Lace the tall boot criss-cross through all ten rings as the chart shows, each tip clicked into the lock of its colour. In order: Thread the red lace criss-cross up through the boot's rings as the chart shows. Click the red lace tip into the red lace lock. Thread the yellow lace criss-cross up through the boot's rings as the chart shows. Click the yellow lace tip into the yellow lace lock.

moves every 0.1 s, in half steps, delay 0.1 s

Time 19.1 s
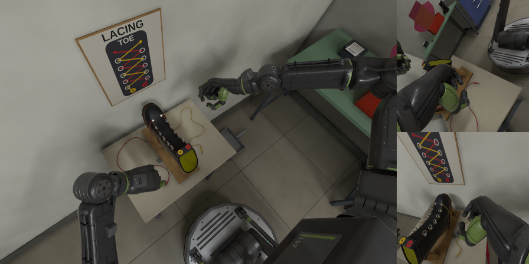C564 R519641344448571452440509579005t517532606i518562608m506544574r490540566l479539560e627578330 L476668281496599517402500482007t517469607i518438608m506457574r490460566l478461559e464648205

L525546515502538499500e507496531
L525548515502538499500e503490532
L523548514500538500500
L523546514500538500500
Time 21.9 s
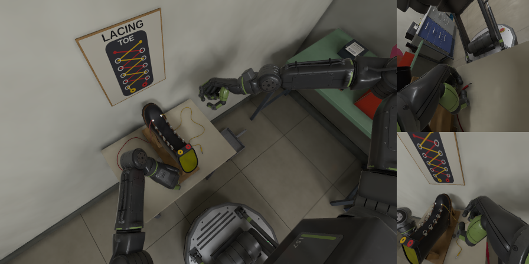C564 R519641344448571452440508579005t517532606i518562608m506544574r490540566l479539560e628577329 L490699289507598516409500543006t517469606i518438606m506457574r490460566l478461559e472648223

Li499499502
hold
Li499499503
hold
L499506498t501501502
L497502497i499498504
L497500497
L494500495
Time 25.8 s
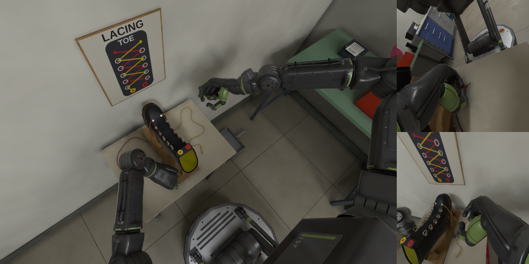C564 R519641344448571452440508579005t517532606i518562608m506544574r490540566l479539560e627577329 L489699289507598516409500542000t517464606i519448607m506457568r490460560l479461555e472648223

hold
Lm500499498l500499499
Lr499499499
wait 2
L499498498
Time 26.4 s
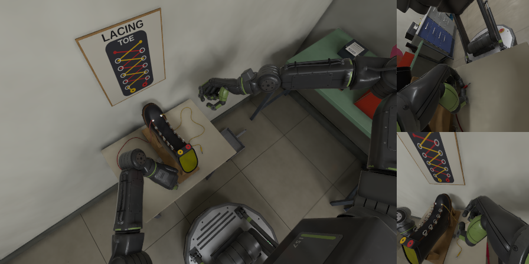C564 R519641344448571452440508579005t517532606i518562608m506544574r490540566l479539560e627577329 L489699289507598516409500543000t517464606i519447607m506456564r490458558l478459553e472648223

L497496497
L496490495
L494482495
L494480495
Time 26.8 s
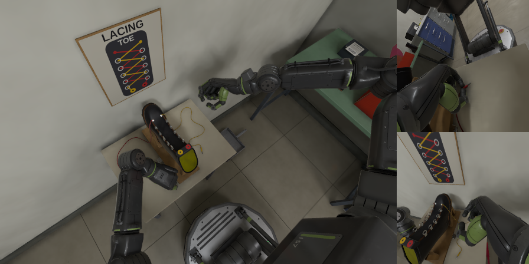C564 R519641344448571452440509579005t517532606i518562608m506544574r490540566l479539560e627577329 L488698288507599516409500543000t517464606i519447607m506456564r490458558l478459553e472648222

L494480493
L496484493
L496486495
hold
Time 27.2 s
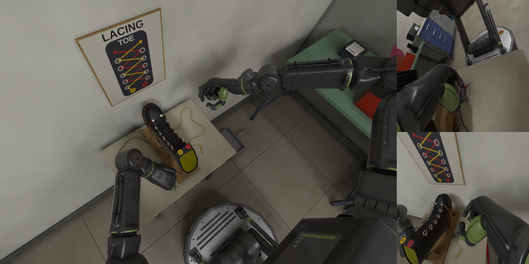C564 R519641344448571452440508579005t517532606i518562608m506544574r490540566l479539560e627577329 L487694288507598516409500542000t517464606i519447607m506456564r490458558l478459553e470647221

hold
R498498499
R489502497496500501500 L499494498500496500500
R475506495493500504500 L498490499502492499500
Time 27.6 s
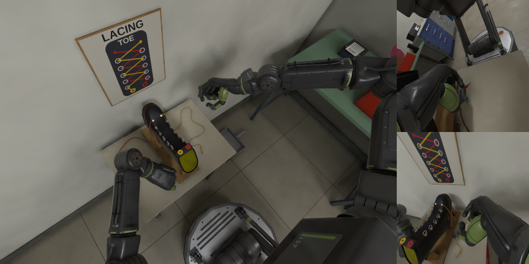C564 R518641344447570452440509579005t517532606i518562608m506544574r490540566l479539560e627577329 L487693288507599516409500542000t517464606i519447607m506456564r490458558l478459553e470647221

R463510494491500505500 L496488499502486499500
R455512495490502507500e457520511 L494486500502482499500
R452516494490502507500e447504505 L494486500504480499500
R454516493492502507500e444498502 L494484500504480499500
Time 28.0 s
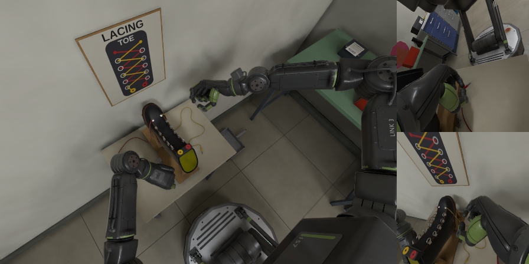C564 R510644343444564447439512579005t517532606i518562608m506544574r490540566l479539560e621582332 L486691288506598518405500532000t517464606i519447607m506456564r490458558l478459553e469647219

R465510494495502504500e451492498 L494482500504480499500
R482506495e470494499 L494484500504478499500
R494498495498500501500e489498499 L498488499504484499500
Re498500501 L499492498
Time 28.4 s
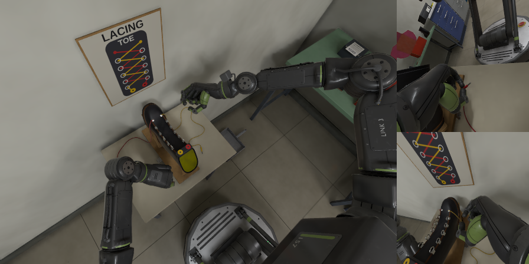C564 R504646342443561446440514579005t517532606i518562608m506544574r490540566l479539560e612581332 L484688288504598521401500517000t517464606i519447607m506456564r490458558l478459553e467648214

R502498499
L500498500500500500500
hold
hold
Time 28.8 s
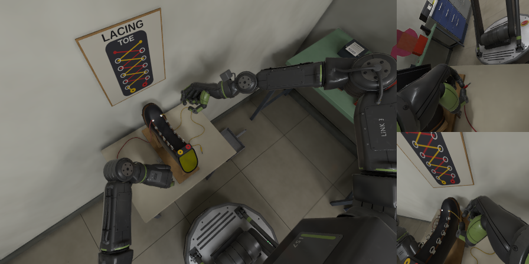C564 R504646343443561445440514579005t517532606i518562608m506544574r490540566l479539560e612581332 L484688288503598522401500515000t517464606i519447607m506456564r490458558l478459553e467648213

hold
hold
R502498499
hold
hold
R501498498
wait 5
R504496501
R511492507502502499500
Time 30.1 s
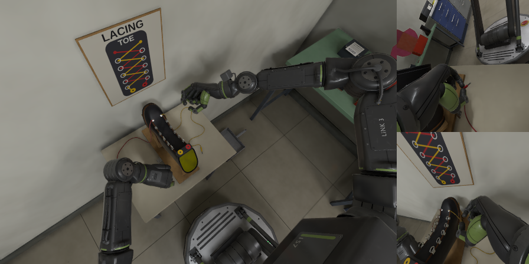C564 R504646343443561445440514578005t517532606i518562608m506544574r490540566l479539560e612581332 L484688288503598522401500516000t517464606i519447607m506456564r490458558l478459553e467648213

R521486515504502499500
R532478522506502498500
R542474527508502498500
R552470533507502496500
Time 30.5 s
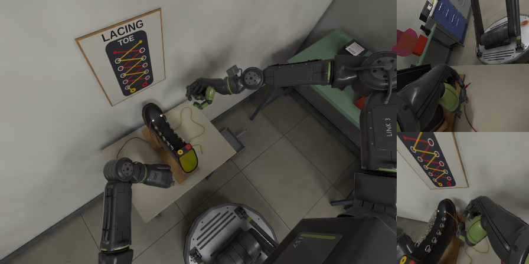C564 R509643347443563448441512580005t517532606i518562608m506544574r490540566l479539560e616578331 L484688288503598522401500516000t517464606i519447607m506456564r490458558l478459553e467648213

R562466538509504495500
R573464541508506493500
R581464540508506493500e565484480
R589464538507508494500e573492478
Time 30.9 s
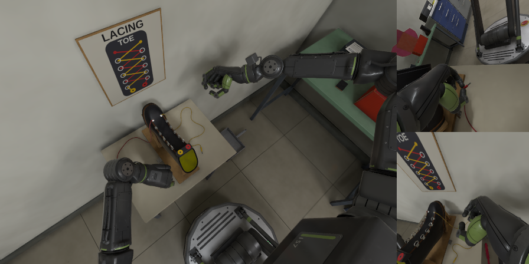C564 R523636356443568454444509583005t517532606i518562608m506544574r490540566l479539560e626573328 L484688288503598522401500516000t517464606i519447607m506456564r490458558l478459553e467648213

R596466536507508494500e576494475
R602466532504508493500e579496470
R603474523502510493500e580506468
R605482516502510493500e581516465
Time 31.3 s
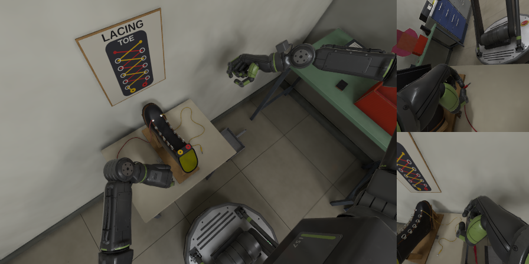C564 R545630364444573460450509586005t517532606i518562608m506544574r490540566l479539560e643572322 L484688288503598522401500516000t517464606i519447607m506456564r490458558l478459553e467648213

R601490509500510494500e579524464
R594500501496508495500e575538465
R583510492494508495500e568552469
R571518485493506498500e560560471
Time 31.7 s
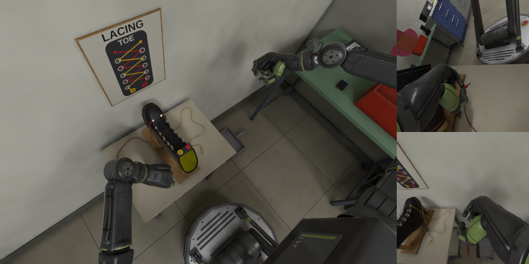C564 R566629365443574464457511590005t517532606i518562608m506544574r490540566l479539560e660577315 L484688288503598522401500516000t517464606i519447607m506456564r490458558l478459553e467648213

R554524479493504498500e549568477
R538530474493500498500e538576482
R520532469493498498500e526578488
R503534468493496498500e513582496 Le501502502
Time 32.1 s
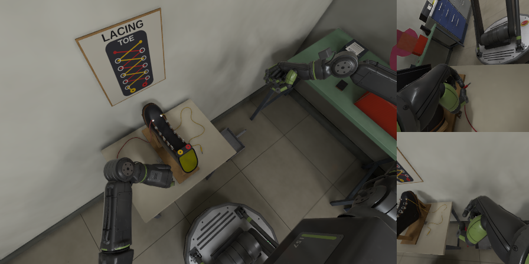C564 R576635361443573461459516590005t517532606i518562608m506544574r490540566l479539560e672592309 L484688288503598522401500516000t517464606i519447607m506456564r490458558l478459553e467648213

R486530467493494498500e502580506
R473526464496492499500e492580507
R459520462499490498500e475580516
R452516464501490498500e467570521
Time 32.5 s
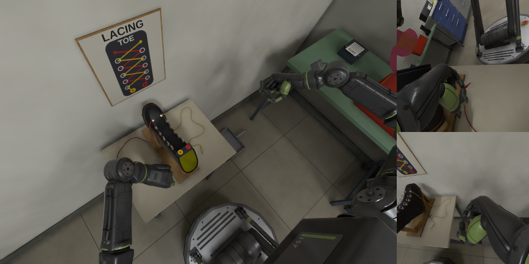C564 R572642354446571456455520587005t517532606i518562608m506544574r490540566l479539560e672609309 L484688288503598522401500516000t517464606i519447607m506456564r490458558l478459553e467648213

R444504467504488499500e459558525
R442500467506488498500e454552526
R440494468508488498500e450544528
R441490470508490498500e448532528
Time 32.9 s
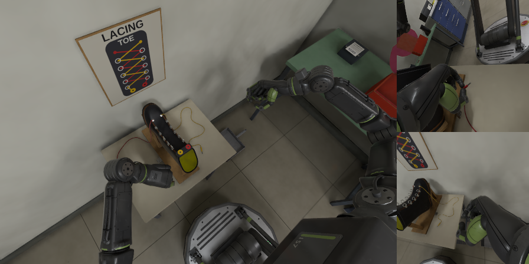C564 R560643347451574453448518584005t517532606i518562608m506544574r490540566l479539560e664623314 L484688288503598522401500516000t517464606i519447607m506456564r490458558l478459553e467648213

R443486469510490497500
R450482471510490497500
R455480474510492497500
R460482477510494499500
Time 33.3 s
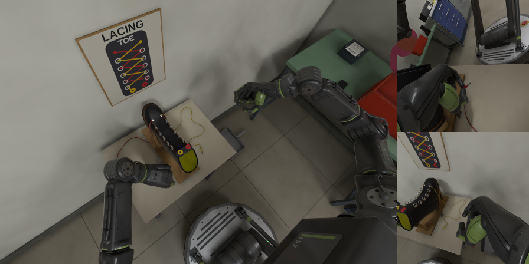C564 R549641341456578455442514580005t517532606i518562608m506544574r490540566l479539560e653629320 L484688288503598522401500516000t517464606i519447607m506456564r490458558l478459553e467648213

R467484481508496500500
R475484485508496500500e474498512
R481488487506496498500e480496510
R489492491504498499500e487498506
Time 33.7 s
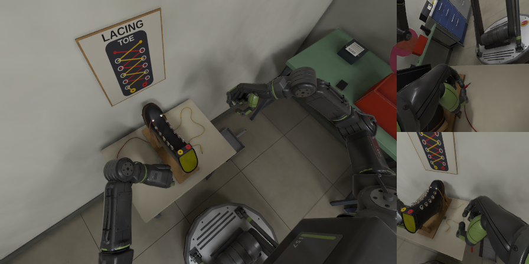C564 R542638338458581459440509579005t517532606i518562608m506544574r490540566l479539560e645631324 L484688288503598522401500516000t517464606i519447607m506456564r490458558l478459553e467648213

R494494493
hold
hold
hold
R488502502499500502500 L499494498500496500500
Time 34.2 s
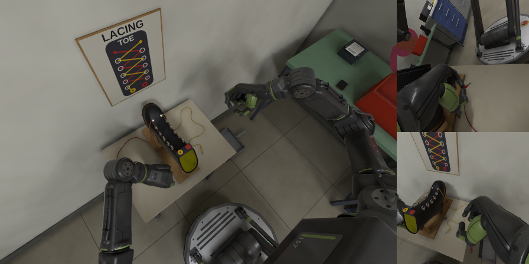C564 R541637337459582459439509579005t517532606i518562608m506544574r490540566l479539560e643630324 L484688288503598522401500516000t517464606i519447607m506456564r490458558l478459553e467648213

R474506504495500506500 L498490499502490499500
R452510506492500509500 L494486500504482499500
R431514508489502512500 L492482500504476499500
R412520512484502515500 L490478501504468499500
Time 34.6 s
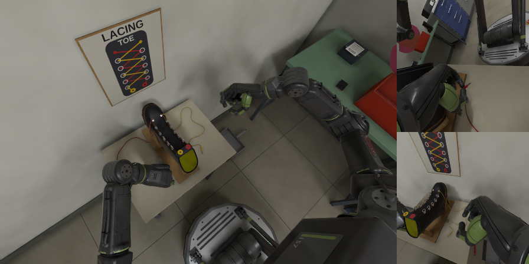C564 R535639338456579456439509579005t517532606i518562608m506544574r490540566l479539560e639633325 L484686289502597523400500508000t517464606i519447607m506456564r490458558l478459553e466648211

R402522515482504516500 L488474502506464498500
R398524514482504516500 L488472502508462498500
R401524511484504517500 L488472502508462498500
R414524505488504514500 L488472502506462498500
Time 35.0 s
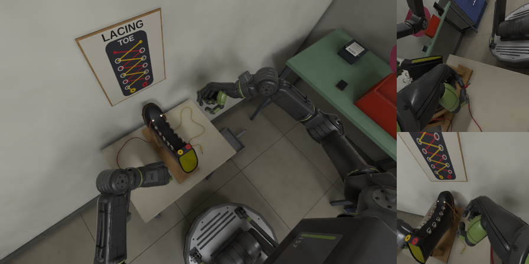C564 R514643341447567447439513578005t517532606i518562608m506544574r490540566l479539560e622640326 L481681290497596527402502483000t517464606i519447607m506456564r490458558l478459553e465649204

R429524499491502511500 L490472503506464498500
R447526489494502508500 L490472503506462500500
R459528483 L488472502506462500500e491496471
R470524482 L489472503506464498500t501497499i501504498r500499499
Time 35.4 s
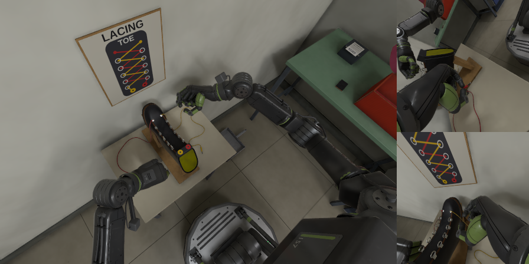C564 R498649340442558443439514578005t517532606i518562608m506544574r490540566l479539560e609645323 L478675290490595529410504456000t517464606i519447607m506456564r490458558l478459553e464650197

R475522480 L490474503506464498500
R482518482 L489474505508462498500
R488512489 L486474508508462498500t500498499i500503498
R494504493498500501500 L483476513506462498500t500499499i500502499m500500501r500500501
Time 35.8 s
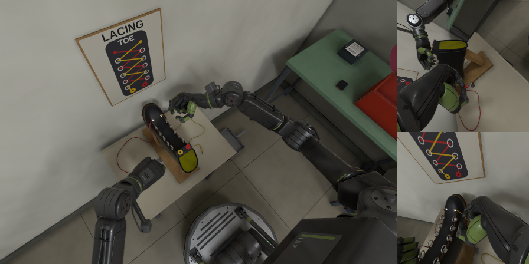C564 R492654337441558443439514578005t517532606i518562608m506544574r490540566l479539560e605648321 L475670291483594530426508433000t518464607i520448607m506456564r490458557l478459552e463650192

R497502497 L482478518506462498500m500500502r500501502l501501501
L480480523506462498500m500500503l501501502
L478480525506462500500t500498499r500501502
L477478528506462500500
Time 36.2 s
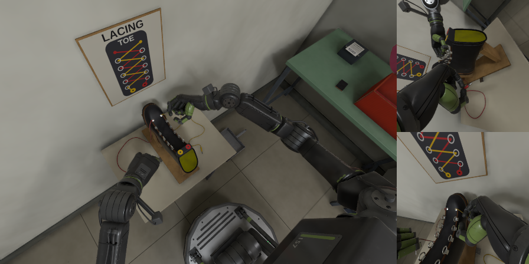C564 R491655336441557443439515578005t517532606i518562608m506544574r490540566l479539560e603649320 L471665295476593528448512415000t518464607i519448607m506456566r490459559l479460553e464650193

L477480528506464498500
L476482526506462498500
L476482526506462500500
L477480528506462500500
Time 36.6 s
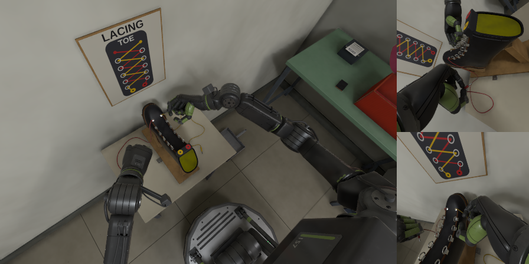C564 R491655336441557443439515578005t517532606i518562608m506544574r490540566l479539560e604649320 L465662301470592524474517405000t518464607i519448607m506456567r490459560l479460554e466652199

L477480528506462498500
L476482526506462498500
L476480526506462500500
L477480528506464500500
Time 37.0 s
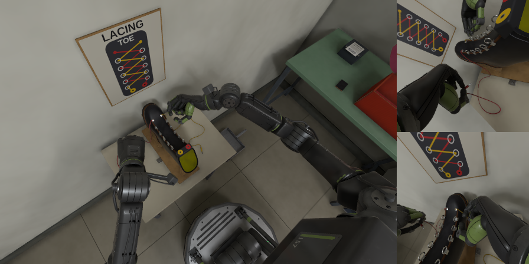C564 R491655336441557443439515578005t517532606i518562608m506544574r490540566l479539560e604649320 L459658307465592519502521402000t518464607i519448607m506456567r490459560l479460554e469653208

L477480528506464500500
L477480528506462498500
L481482527506464498500
L492482530504470501500
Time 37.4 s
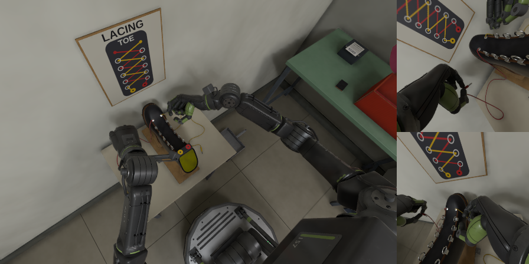C564 R491655336441557443439515578005t517532606i518562608m506544574r490540566l479539560e604649320 L454654313461591513529526408000t518464607i519448607m506456567r490459560l479460554e473652218

L505484532502478501500
L524486537502486501500
L537488539502492499500e510474541
L547490538e510474539
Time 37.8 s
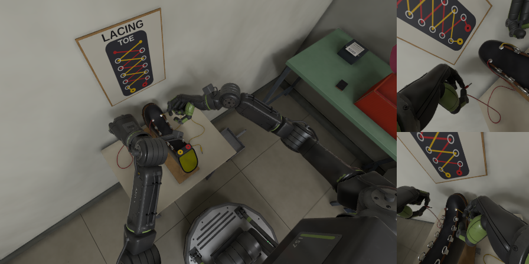C564 R491655336441557443439515578005t517532606i518562608m506544574r490540566l479539560e604649320 L455651320460591508545528415000t518464607i519448607m506456567r490459560l479460554e478650229

R501498498 L548490536e520482538
L549494529500500500500
L544494522
L539498513
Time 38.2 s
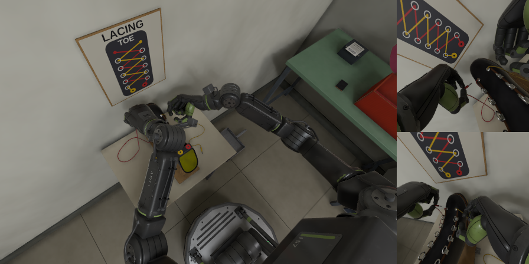C564 R491655336441557443439515578005t517532606i518562608m506544574r490540566l479539560e604649320 L465649328460591508546528416000t518464607i519448607m506456567r490459560l479460554e481646236

L538502507501502502500
L535504504499504504500
L532506503498508507500
L527508500497512509500
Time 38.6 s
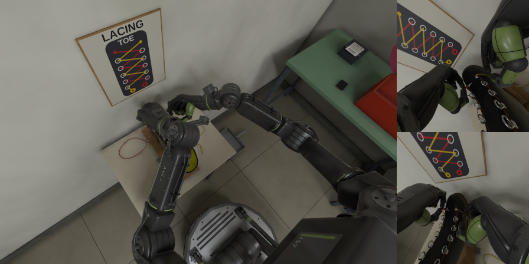C564 R491655336441557443439515578005t517532606i518562608m506544574r490540566l479539560e604649320 L473650331458591508545528415000t518464607i519448607m506456567r490459560l479460554e485646240

L523510499496516514500
L516508497496516514500
L512504498497514509500
L506502498
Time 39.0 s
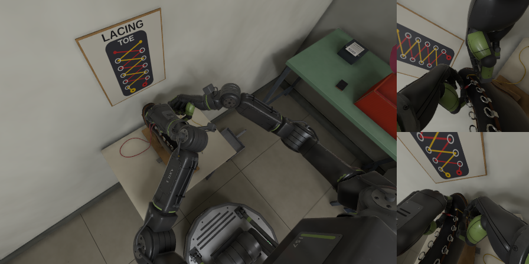C564 R491655336441557443439515578005t517532606i518562608m506544574r490540566l479539560e604649320 L478652331451587510533529410000t518464607i519448607m506456567r490459560l479460554e485648238

hold
L501498498500500500500
hold
hold
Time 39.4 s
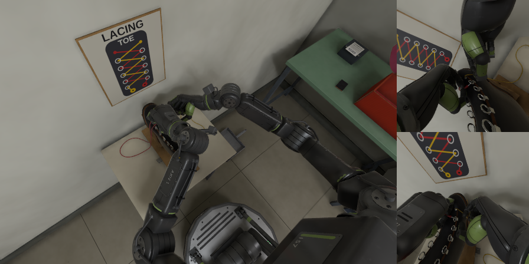C564 R491655336441557443439515578005t517532606i518562608m506544574r490540566l479539560e604649320 L479653331450586511530529409000t518464607i519448607m506456567r490459560l479460554e485648238

hold
L499496498
hold
hold
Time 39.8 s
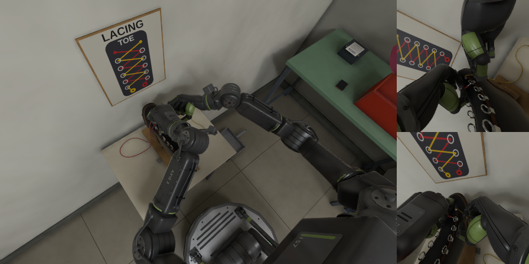C564 R491655336441557443439515578005t517532606i518562608m506544574r490540566l479539560e604649320 L479652331450586511530529409000t518464607i519448607m506456567r490459560l479460554e485648238

hold
L499496496501502496500
L498494494503504491500
L498494494505506488500
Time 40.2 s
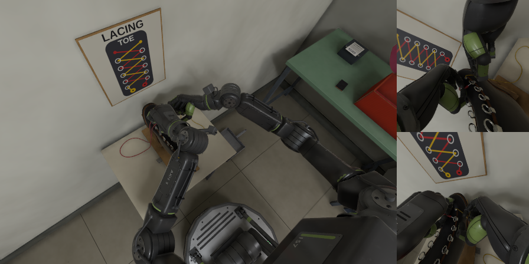C564 R491655336441557443439515578005t517532606i518562608m506544574r490540566l479539560e604649320 L478652331452587512530529409000t518464607i519448607m506456567r490459560l479460554e485648238

L499494496503506489500
L499494496502504493500
L499496498
L502500499
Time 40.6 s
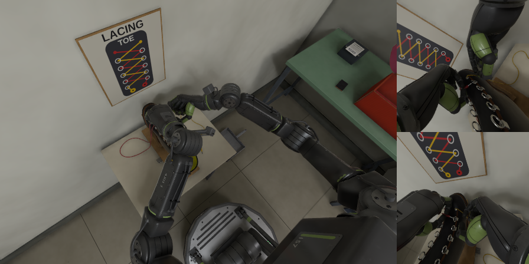C564 R491655336441557443439515578005t517532606i518562608m506544574r490540566l479539560e604649320 L478651331458589515528529409000t518464607i519448607m506456567r490459560l479460554e484649236

L506500500501496498500
L511502503504492493500
L516504506505490490500
L517506507505490488500
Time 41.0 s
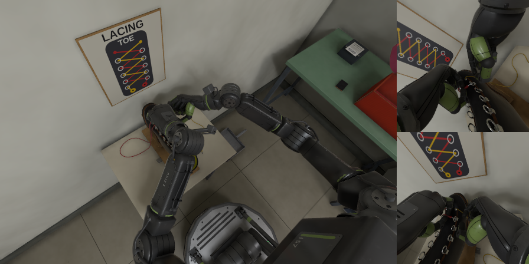C564 R491655336441557443439515578005t517532606i518562608m506544574r490540566l479539560e604649320 L480652332461591516533529410000t518464607i519448607m506456567r490459560l479460554e485649237

L516504506505490490500
L511502503504492493500
L506500500
hold
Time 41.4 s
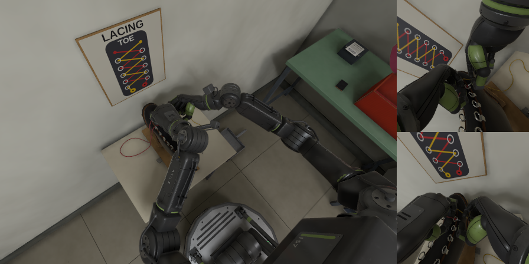C564 R491655336441557443439515578005t517532606i518562608m506544574r490540566l479539560e604649320 L483654333466593516540530413000t518464607i519448607m506456567r490459560l479460554e489650239

hold
hold
R499498496505500494500 Lt500496498
R496498495509500489500 Li500503499
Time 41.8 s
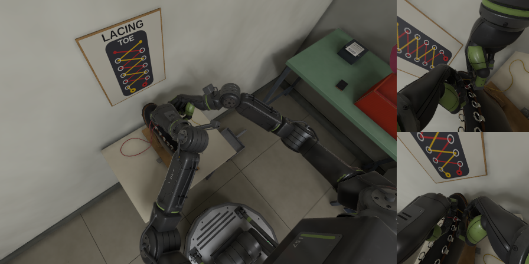C564 R491655336441557443439515578005t517532606i518562608m506544574r490540566l479539560e604649320 L483654333466593516540530413000t518464607i519448607m506456567r490459560l479460554e489650239

R494496493515500481500 Lm500500499r500499499l500499499
R492496494519498471500 Lt501496498
R491496492520498469500 Lt501495498i501504498m500500498r500499498l500499498
R491496492522500468500
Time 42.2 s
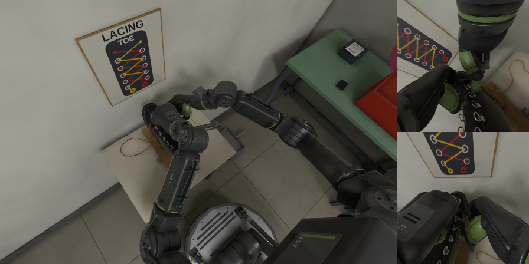C564 R490656335452572450441516579005t517532606i518562608m506544574r490540566l479539560e600644323 L483654333466593516540530413000t518464606i519447608m506456566r490458559l478459554e489650239

R492496494519500473500
R494496493515498479500
R496498495511498486500
R499498496505500494500
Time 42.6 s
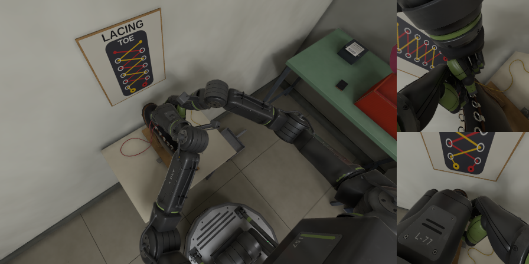C564 R489656334467585460443516581005t517532606i518562608m506544574r490540566l479539560e592637324 L483654333466593516540530413000t518463607i519447608m506456565r490458558l478459552e489650239

hold
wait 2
Rt500505500i500495500
hold
hold
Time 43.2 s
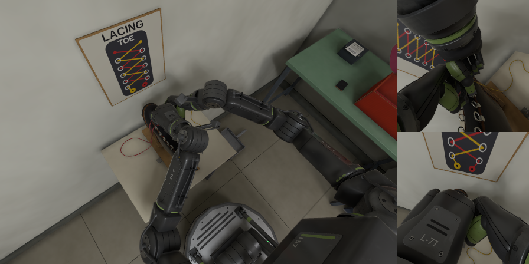C564 R489656334468586461444516581004t517533606i518561608m506544574r490540566l479539560e591636324 L483654333466593516540530413000t518463607i519447608m506456565r490458558l478459552e489650239

Ri501495500
Ri501495500
Rt500496500i501495500
Ri500495499
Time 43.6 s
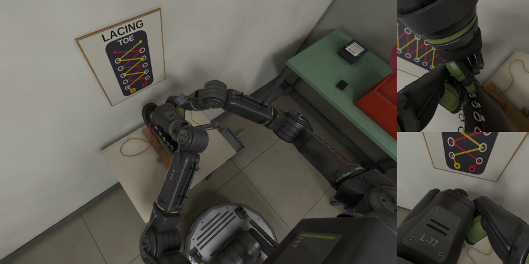C564 R489656334468586461444516581000t517537606i519555608m506543574r490540566l479539560e591636324 L483654333466593516540530413000t518463607i519447608m506456565r490458558l478459552e489650239

Rt500499500i500499499
Rt500504499i500498498m500500498r500501498l500500498
Ri500498498m500500497r500500497l500500497
Rt500504499m500500497l501500497
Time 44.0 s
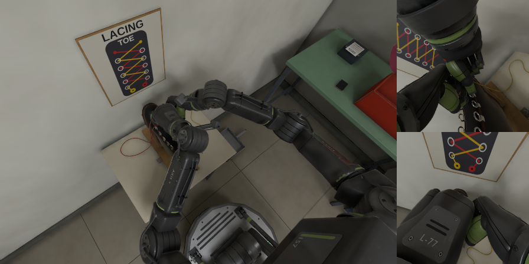C564 R489656334468586461444516581000t517535606i519552607m506543574r490540566l479539560e591636324 L483653333466593516540530413000t518463607i519447608m506456565r490458558l478459552e489650239

Rt500502499i500498499m500500497r500500497l501500497
R499496498m500500497r500500497
Rm500500497l500501498
Rt500501500i500497499m500500497r499501498 Lm500500499
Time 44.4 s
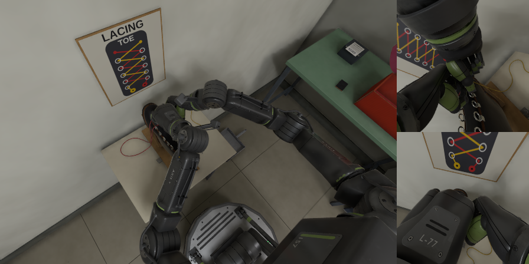C564 R489656334468586461444516581000t518538605i519552607m506544570r491540562l479539556e591636324 L483653333466593516540530413000t518463607i519447608m506456565r490458558l478459552e489650239

Rl500501499 Lt500498498i500501498m500500501r500500501l501501501
Rt500502500i501497498r500501498l500501499 Lt500502499i499495499m500501506r500502503l501502503
Ri501496498r500501498 Lt500505501i499491500m500500506r500502507l501502506
Rm500501499 Lt500506502i499490500m500500504
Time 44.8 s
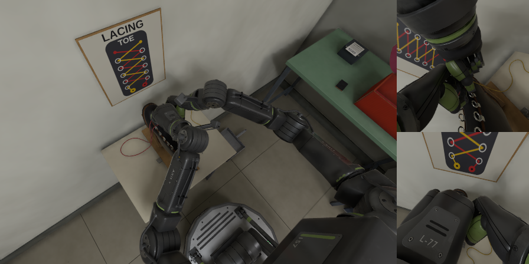C564 R489656334468586461444516581000t518538605i519551608m506544567r490541560l479540554e591636324 L483654333466593516540530413000t518463606i519446607m506456567r490459559l479460554e489650239

Rt500503499l500500499 Lt500504501i499492501m500500502l500500504
Li499495500m500500502r500500502
Rt500502499 Lm500500504
Rm500499501r500500501l500500501 Lm500500503
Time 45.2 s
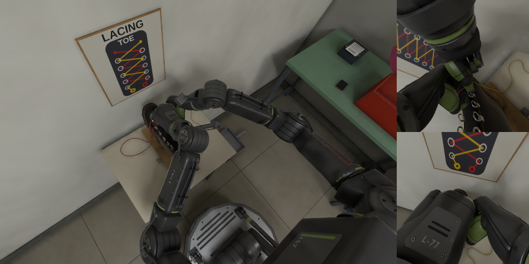C564 R489656334468586461444516581000t517538606i520551608m506545566r490541559l478541553e591636324 L484654333466593516540530413007t518469607i518436608m506456571r490460565l479461559e489650239

hold
Ri500498498m500499502 Li500500501
hold
Li500501501
